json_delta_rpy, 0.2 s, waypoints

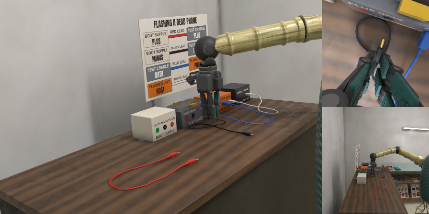R 739 -277 53, -1 -1 -100, 11 -99 1, 10. Base. Camera -106 685 400, 74 -63 -24, -67 -74 -8

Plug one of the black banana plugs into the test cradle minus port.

{"arm": {"position": {"x": 7.5, "y": 1.6, "z": -0.4}, "grip": 0.00}, "base": {"forward": 0.2, "left": 0.0, "turn_left": 0.0}}
